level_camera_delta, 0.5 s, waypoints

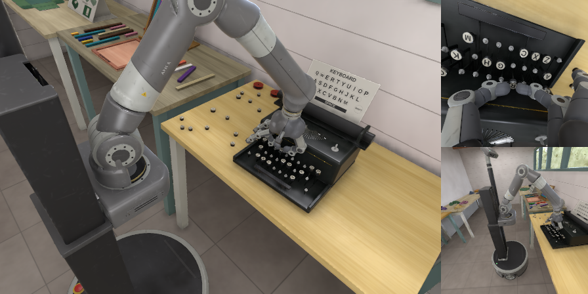R 251 702 777, 3 99 15, -86 -5 51, 9, tips 0 -20 158, 30 115 164, 0 13 160, -30 115 164. Base. Camera 784, 3 67 74, 100 -5 0

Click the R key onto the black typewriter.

R483473511500500500509t500495500i500500500m500505500r500501500 B500500500
